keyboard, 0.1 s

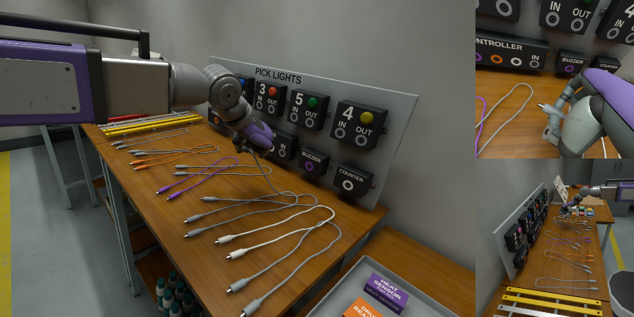R 47 275 565, -14 93 34, 96 5 26, 0, tips 18 37 104, 19 57 103, 7 33 70, -8 29 63, -17 31 56. Base. Camera 390, 3 46 89, 100 -6 0

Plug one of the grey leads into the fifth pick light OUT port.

> d9 r6 w1 e6
